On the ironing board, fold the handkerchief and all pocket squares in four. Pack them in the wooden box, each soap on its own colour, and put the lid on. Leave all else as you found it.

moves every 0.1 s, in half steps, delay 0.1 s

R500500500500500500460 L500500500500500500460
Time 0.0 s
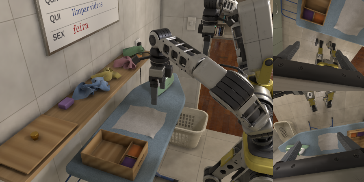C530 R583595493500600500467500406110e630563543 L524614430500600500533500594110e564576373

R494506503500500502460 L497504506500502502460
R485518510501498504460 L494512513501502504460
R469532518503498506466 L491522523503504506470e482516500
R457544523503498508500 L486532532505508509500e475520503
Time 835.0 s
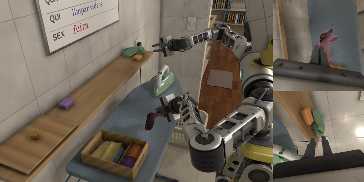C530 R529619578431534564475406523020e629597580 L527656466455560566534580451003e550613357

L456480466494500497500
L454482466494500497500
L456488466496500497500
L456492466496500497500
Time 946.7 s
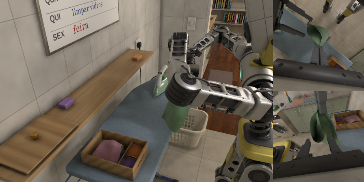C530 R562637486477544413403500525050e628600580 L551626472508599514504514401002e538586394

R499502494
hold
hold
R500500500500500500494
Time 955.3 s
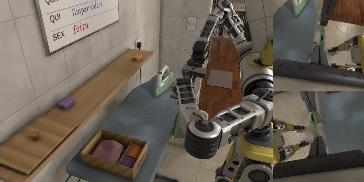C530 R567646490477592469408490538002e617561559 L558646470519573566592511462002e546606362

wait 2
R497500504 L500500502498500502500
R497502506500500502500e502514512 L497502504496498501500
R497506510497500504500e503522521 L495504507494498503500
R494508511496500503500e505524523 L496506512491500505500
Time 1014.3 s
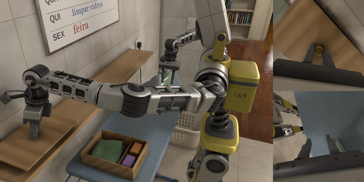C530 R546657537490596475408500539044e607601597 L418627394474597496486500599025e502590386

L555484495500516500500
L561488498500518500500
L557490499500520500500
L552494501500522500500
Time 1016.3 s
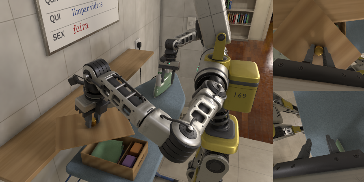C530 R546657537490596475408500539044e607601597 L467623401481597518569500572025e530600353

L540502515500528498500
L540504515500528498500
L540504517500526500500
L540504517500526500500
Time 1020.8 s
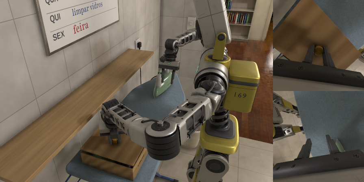C530 R546657537490596475408500539044e607601597 L479673433496597526599500514025e520604360

L500504500
L500504500
L500506500
L500506500
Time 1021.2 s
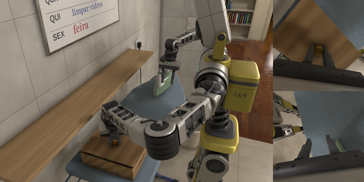C530 R547657537490596475408500539044e607601597 L478674433497597526599500514025e520605360

L500504500
L500504500
L500506500
L502506500
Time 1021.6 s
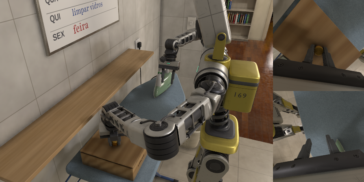C530 R546657537490596475408500539044e607601597 L478676433497597526599500514025e520605360

L502506500
L500506500
L500506500
L500504500
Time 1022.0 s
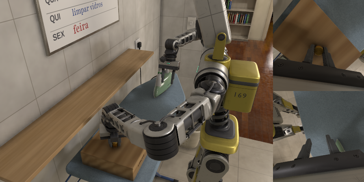C530 R547657537490596475408500539044e607601597 L478677433497597526599500514025e519605361

L500506500
hold
L500498500
hold
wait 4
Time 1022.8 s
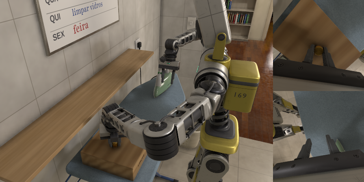C530 R546657537490596475408500539044e607601597 L478677433497597526599500514025e519606361

L500500500500500500525
hold
hold
hold
hold
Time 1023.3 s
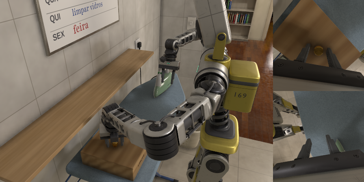C530 R547657537490596475408500539044e607601597 L478677433497597526599500514050e519606361

hold
L500496498
L500486498
L501472494
L501462490
L504456486
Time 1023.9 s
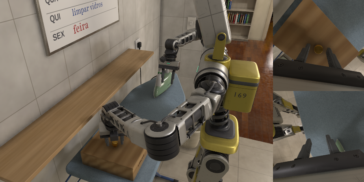C530 R546657537490596475408500539044e607601597 L478674432496597526599500514050e520605360

L507452481500498500500
L510454473
L515458466500496500500
L517460462500496500500
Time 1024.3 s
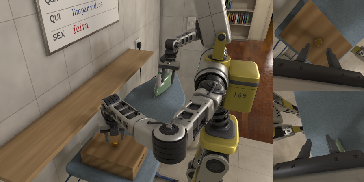C530 R547657537490596475408500539044e607601597 L480664428496597526599500515050e525604356

L520462458500496500500
L520464456498494500500
L520466456498494500500
L518466456498494498500
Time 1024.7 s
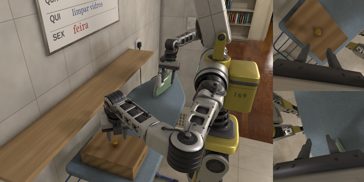C530 R547657537490596475408500539044e607601597 L484655419495597525598500519050e534606351

L516466456496494497500
L514466455496492499500
L516468456496492499500
L516470454496494497500
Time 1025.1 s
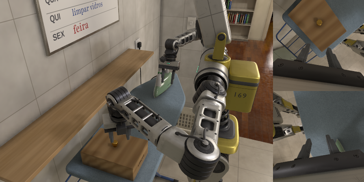C530 R547657537490596475408500539044e607601597 L487649410494597523597500523050e542608348

L514474455496494497500
L511478461496494499500
L508484471498496500500
L504490482
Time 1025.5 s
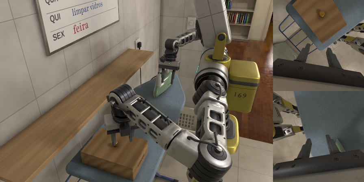C530 R547657537490596475408500539044e607601597 L490642399494598520596500529050e548610346

L501496492
hold
hold
hold
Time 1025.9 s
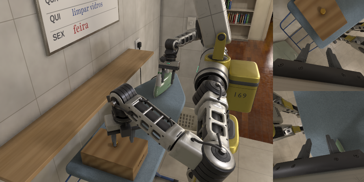C530 R547657537490596475408500539044e607601597 L491641397494598520596500529050e549611346

hold
hold
L498502502
hold
L500500500
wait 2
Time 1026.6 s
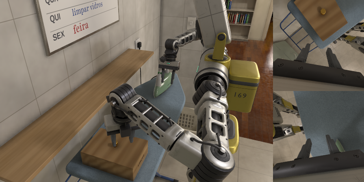C530 R546657537490596475408500539044e607601597 L491641397494598520596500529050e549611346

hold
hold
hold
hold
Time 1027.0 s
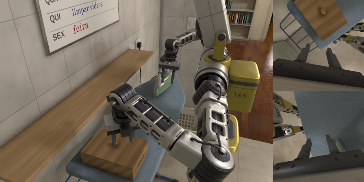C530 R547657537490596475408500539044e607601597 L491641397494598520596500529050e549611346

hold
hold
hold
hold
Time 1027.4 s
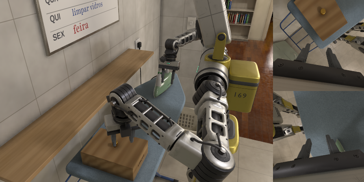C530 R547657537490596475408500539044e607601597 L491641397494598520596500529050e549611346

done
